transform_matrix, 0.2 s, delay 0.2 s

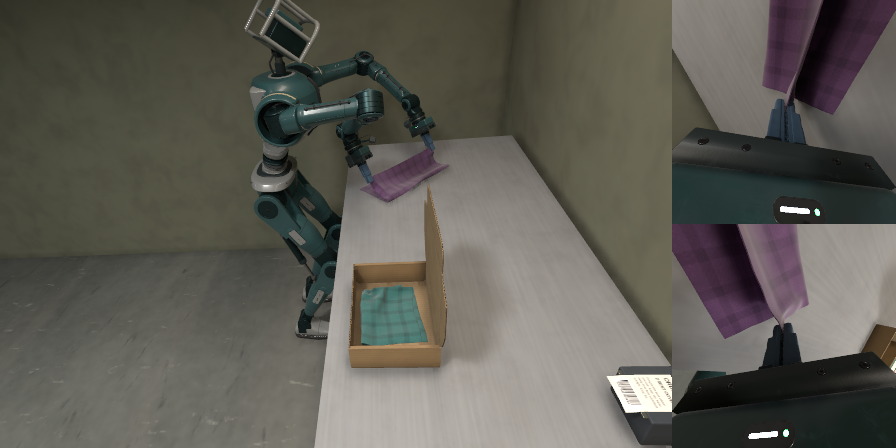R 328 -135 69, 38 -40 -83, 58 -60 55, 2. L 590 117 67, 38 -39 -84, -56 62 -55, 2. Base. Camera 388 -1544 828, -12 82 -56, 99 7 -11
right matrix: 0.723 0.576 0.381 0.328 0.691 -0.604 -0.398 -0.135 0.000 0.551 -0.835 0.069; gripper: 0.002
left matrix: -0.736 -0.559 0.382 0.590 -0.677 0.622 -0.394 0.117 -0.017 -0.548 -0.836 0.067; gripper: 0.002
base: 0.000 0.000 0.000

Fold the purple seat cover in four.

right matrix: 0.724 0.543 0.426 0.305 0.690 -0.570 -0.446 -0.111 0.001 0.616 -0.787 0.041; gripper: 0.000
left matrix: -0.738 -0.526 0.423 0.567 -0.675 0.590 -0.443 0.140 -0.016 -0.612 -0.790 0.039; gripper: 0.000
